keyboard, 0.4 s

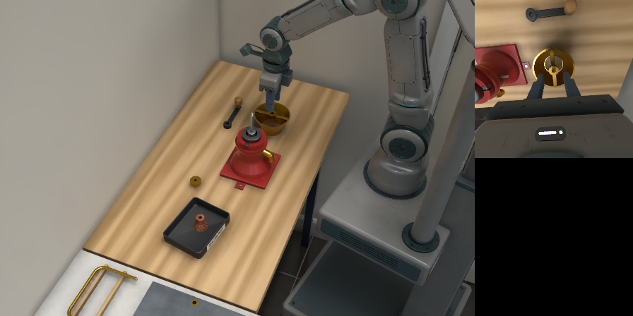R 101 1090 1241, 0 100 0, 39 0 92, 38. Camera 1194, 0 73 69, 100 0 0

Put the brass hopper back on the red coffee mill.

> f26
